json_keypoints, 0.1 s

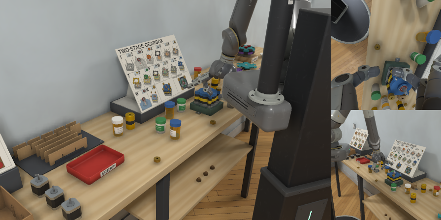R 430 35 120, 16 13 -98, 74 64 21, 27, tips 0 -26 157, 30 122 159, 0 24 160, -30 125 157. Base. Camera -662 644 647, 85 -29 -44, -32 -95 1
{"arm": {"points": [409.9, 20.1, 237.5, 412.2, 20.0, 115.2, 447.1, 50.5, 125.0], "thumb": [0.0, -26.4, 157.5], "index": [30.3, 122.5, 159.0], "middle": [0.0, 24.4, 159.8], "ring": [-30.3, 124.9, 156.8]}, "base": [0.0, 0.0, 0.000]}

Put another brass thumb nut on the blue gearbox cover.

{"arm": {"points": [385.6, 37.7, 200.8, 385.9, 37.4, 78.4, 419.6, 69.8, 87.7], "thumb": [0.0, -26.7, 157.6], "index": [30.3, 125.3, 155.7], "middle": [0.0, 24.0, 160.2], "ring": [-30.3, 125.1, 157.0]}}
